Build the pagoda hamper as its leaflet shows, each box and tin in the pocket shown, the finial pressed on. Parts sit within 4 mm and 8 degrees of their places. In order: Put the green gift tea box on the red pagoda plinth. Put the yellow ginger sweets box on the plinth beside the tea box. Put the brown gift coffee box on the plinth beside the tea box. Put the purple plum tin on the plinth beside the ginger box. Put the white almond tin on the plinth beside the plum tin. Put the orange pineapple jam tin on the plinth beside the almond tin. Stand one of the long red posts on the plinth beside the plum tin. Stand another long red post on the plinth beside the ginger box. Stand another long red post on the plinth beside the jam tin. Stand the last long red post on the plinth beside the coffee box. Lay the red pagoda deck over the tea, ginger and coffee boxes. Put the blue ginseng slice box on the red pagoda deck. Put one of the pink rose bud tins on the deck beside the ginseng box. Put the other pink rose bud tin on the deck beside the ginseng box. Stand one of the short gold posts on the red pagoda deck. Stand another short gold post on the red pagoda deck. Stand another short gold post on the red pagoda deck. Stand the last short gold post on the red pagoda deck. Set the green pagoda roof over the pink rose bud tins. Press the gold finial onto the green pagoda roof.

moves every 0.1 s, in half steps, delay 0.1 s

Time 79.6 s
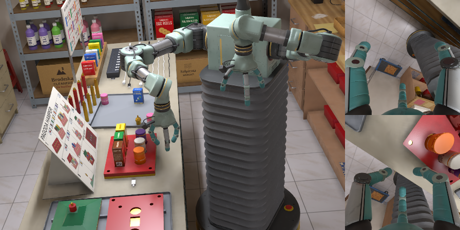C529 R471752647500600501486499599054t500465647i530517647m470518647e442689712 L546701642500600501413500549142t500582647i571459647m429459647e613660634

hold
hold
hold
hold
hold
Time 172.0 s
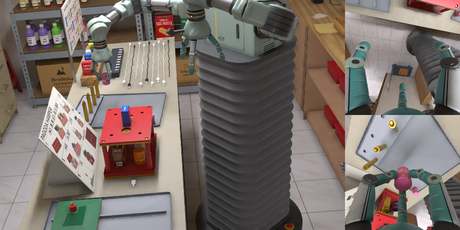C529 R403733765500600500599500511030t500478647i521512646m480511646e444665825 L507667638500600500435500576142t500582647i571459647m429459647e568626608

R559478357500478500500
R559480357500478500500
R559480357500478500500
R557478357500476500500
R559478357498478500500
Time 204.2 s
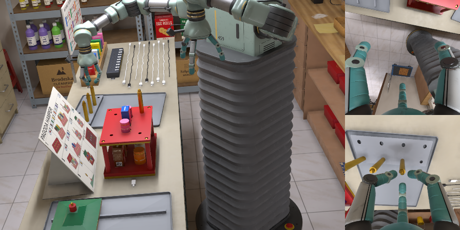C529 R380745787500600500553500585028t500478646i519511647m481511646e440666819 L507667638500600500435500576142t500582647i571459647m429459647e568626608

R506560498e487516475
R504560500e485522473
R502548500
R504536500
R504518500
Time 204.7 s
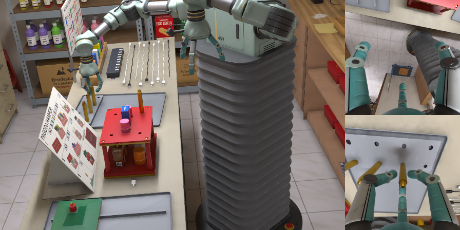C529 R380758787500600500553500585028t500478646i519511647m481511646e438669816 L507667638500600500435500576142t500582647i571459647m429459647e568626608

hold
hold
hold
Rt500504500i496498500m503498500
Rt500505500i495497500
Rt500505500m504498500
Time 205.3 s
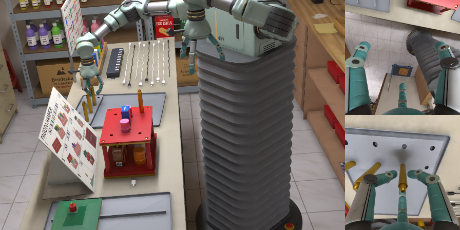C529 R380760787500600500553500585026t500479647i518511647m482511646e438671815 L507667638500600500435500576142t500582647i571459647m429459647e568626608

Rt500505500i495497500m504498500
Rt500505500i495497500m504498500
Rt500505500i495497500m504498500
Rt500503498i495497497m504498498
Rt500508495i488493492m511493493
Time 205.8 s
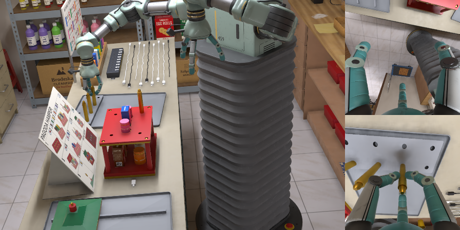C529 R380760787500600500553500585015t500485647i513508648m486509647e438671815 L507667638500600500435500576142t500582647i571459647m429459647e568626608

Rt500514492i482489487m518489489
Rt500515492i481489487m518490488
R504492500i482489488m518490489
R504478500
R504460498
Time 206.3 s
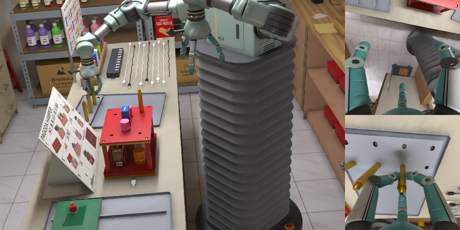C529 R380760787500600500553500585012t500486646i511507646m487507646e438671815 L507667638500600500435500576142t500582647i571459647m429459647e568626608

R509444488
R517436469
R529436439
R540438410
R551438388502500500500
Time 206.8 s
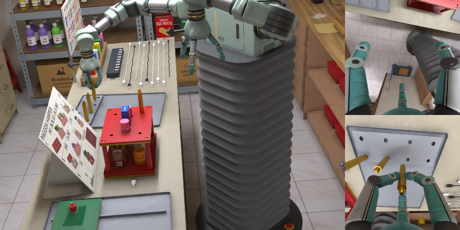C529 R383748780500600500553500585012t500486646i511507646m487507646e439666818 L507667638500600500435500576142t500582647i571459647m429459647e568626608

R554436377
R556434371
R556434373
R556434373
R558434375e470470421
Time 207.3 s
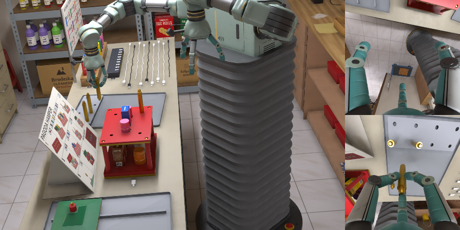C529 R395734752500600501553500585012t500486646i511507646m487507646e435662810 L507667638500600500435500576142t500582647i571459647m429459647e568626608

R558434373
R558434373
R556436373
R556436373
R556436373
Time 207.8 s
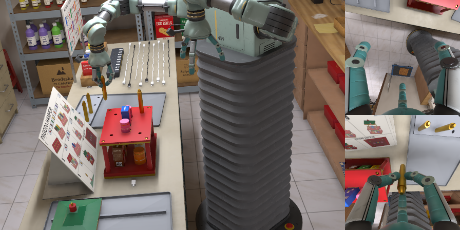C529 R407720723500600501553500585012t500486646i511507646m487507646e430655792 L507667638500600500435500576142t500582647i571459647m429459647e568626608

R556436377
R553440385
R547448400
R537472424
R524496451i483489489m517490490
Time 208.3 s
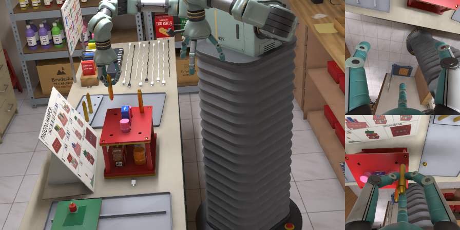C529 R418707697500600501553499585012t500486646i511507646m487507646e428648769 L507667638500600500435500576142t500582647i571459647m429459647e568626608

R513520475
R506530492
R502528502
R502518504
R502508502
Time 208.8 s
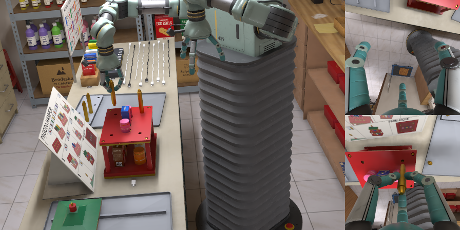C529 R420712692500600501553499585012t500486646i511507646m487507646e428650762 L507667638500600500435500576142t500582647i571459647m429459647e568626608

R502502502
hold
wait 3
R502498504
hold
R502498504
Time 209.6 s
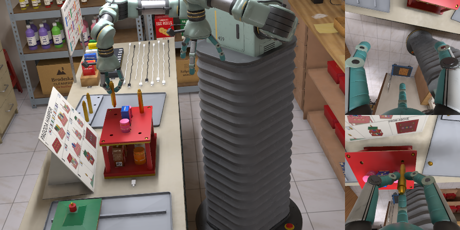C529 R420713692500600500553500585012t500486646i511507646m487507646e428651762 L507667638500600500435500576142t500582647i571459647m429459647e568626608

hold
hold
R502512500
R502526500
R502538500
R502540500
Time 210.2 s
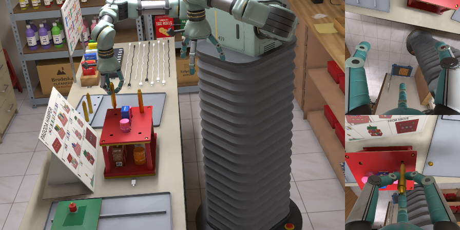C529 R420715692500600500553500585012t500486646i511507646m487507646e428652762 L507667638500600500435500576142t500582647i571459647m429459647e568626608

R502534502i484488489m517491490
R502526502
R502520502
R502516502
R504512502
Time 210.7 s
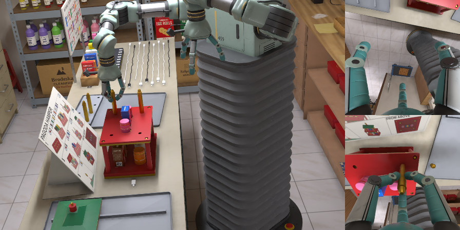C529 R420723692500600500553500585012t500486646i512506646m487507646e428657762 L507667638500600500435500576142t500582647i571459647m429459647e568626608

hold
hold
R502500502
hold
Rt500511495i487491493m513492493
Rt500504498i496497498m504497498
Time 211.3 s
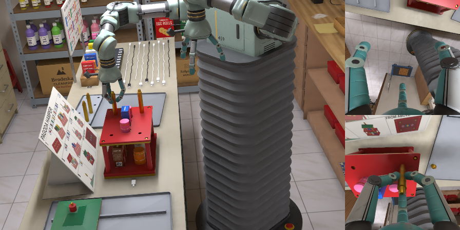C529 R420724692500600500553500585012t500486646i512506646m487507646e428658762 L507667638500600500435500576142t500582647i571459647m429459647e568626608

Rt500499500i501500500m499500500
Rt500498500i502501500m498501500
Rt500497500i502501500m497502500
Rt500496500i503502500m497502500
Rt500495500i505503499m496503500
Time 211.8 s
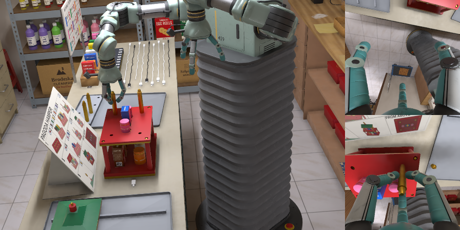C529 R420725692500600500553500585018t500483646i514508647m484509646e428658762 L507667638500600500435500576142t500582647i571459647m429459647e568626608

Ri504503500m498501501
Ri503502500
Rm499500500
R502492502
R502472502
R500446502
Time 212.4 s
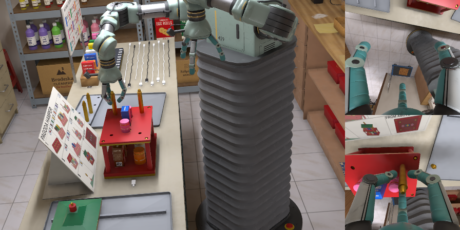C529 R420725692500600500553500585027t500478646i519511647m481511646e428658762 L507667638500600500435500576142t500582647i571459647m429459647e568626608

R496412510
R491394522
R480402545
R467432568
R450480594
